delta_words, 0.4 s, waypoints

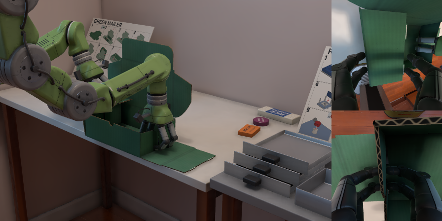R -28 590 1347, 0 100 1, -74 0 67, 0, tips 18 -9 128, 18 5 128, -18 7 129, -18 -8 129. L -209 492 1473, 38 90 -21, 65 -42 -64, 87, tips 19 50 147, 18 -53 147, -18 -53 147, -18 51 147. Base. Camera 1373, 0 33 95, 100 1 0

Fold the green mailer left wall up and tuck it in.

R left 2 down 11 near 2 tipaway 0 open 1t500518488i500474479m500473479r500527479 L right 1 down 2 away 1 tipaway 0 close 36t500500500i500509500m500508500r500495500 B500500500
